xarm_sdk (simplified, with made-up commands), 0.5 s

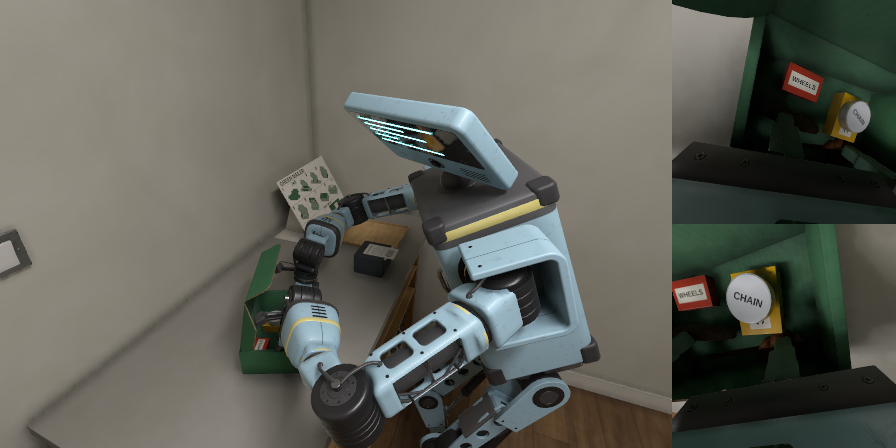R 508 -47 28, 20 15 -97, 9 -99 -13, 0. L 530 95 38, 39 -19 -90, 9 -97 24, 0. Base. Camera 304 798 754, 9 -89 -44, -100 -9 -2
right.set_servo_cartesian([508.2, -47.3, 28.3, -172.4, -12.3, 3.4])
right.set_gripper_position(0)
left.set_servo_cartesian([530.3, 95.0, 38.0, 165.2, -21.4, 10.5])
left.set_gripper_position(0)
base.move(0.0, 0.0, 0.0)

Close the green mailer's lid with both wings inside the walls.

right.set_servo_cartesian([509.7, -46.3, 25.2, -172.3, -12.2, 3.4])
left.set_servo_cartesian([531.3, 95.3, 31.9, 165.1, -21.3, 10.5])
base.move(-0.1, 0.1, 0.0)
